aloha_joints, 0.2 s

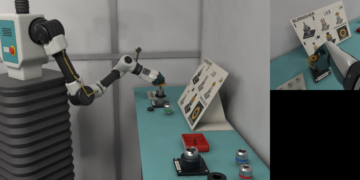R joints 12 13 100 -30 -69 111, 543 -409 142, 77 -2 -63, -2 -100 1, 11, tips 15 29 124, 15 65 125, 7 45 62, -10 43 56, -22 42 51. Torso joints 430. Base. Camera -884 -1444 578, 73 63 -27, 65 -76 -2
[0.203, 0.233, 1.742, -0.520, -1.196, 1.944, 0.12, 0.015, 0.029, 0.124, 0.015, 0.065, 0.125, 0.007, 0.045, 0.062, -0.010, 0.043, 0.056, -0.022, 0.042, 0.051, 0.430, 0.000, 0.000, 0.000]

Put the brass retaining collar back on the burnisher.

[0.188, 0.228, 1.715, -0.535, -1.161, 1.969, 0.00, 0.017, 0.049, 0.118, 0.018, 0.045, 0.119, 0.007, 0.044, 0.063, -0.010, 0.044, 0.055, -0.021, 0.042, 0.051, 0.430, 0.000, 0.000, 0.000]
